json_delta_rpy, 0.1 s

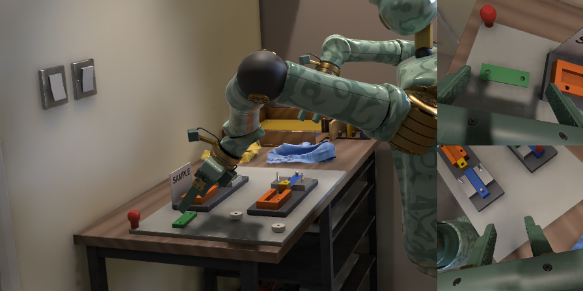R 453 -250 1017, 25 52 -82, 91 -42 1, 42. L 596 206 916, 63 4 -78, 7 -100 0, 110. Base. Camera -116 1630 1394, 40 -89 -22, -92 -40 -7

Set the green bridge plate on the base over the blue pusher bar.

{"left": {"position": {"x": 2.9, "y": 1.1, "z": -5.0}, "rotation": {"roll": 0.0, "pitch": -0.4, "yaw": 0.0}}}
